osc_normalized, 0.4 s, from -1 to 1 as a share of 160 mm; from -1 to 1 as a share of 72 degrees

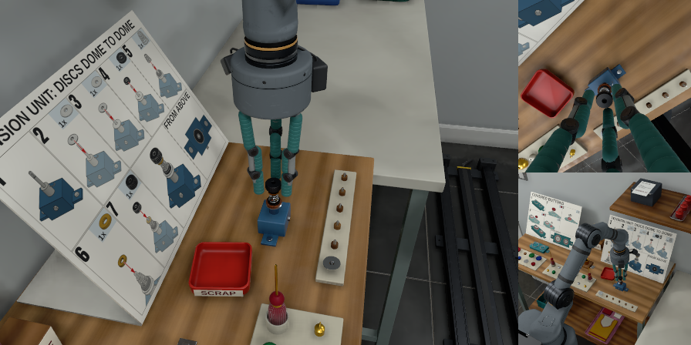R 609 -48 93, 1 0 -100, 8 -100 0, 32. Camera 494 448 529, 21 -74 -63, -97 -23 -4

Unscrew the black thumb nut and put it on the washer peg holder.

[0.001, 0.000, 0.004, -0.005, 0.001, 0.449, 0.74]
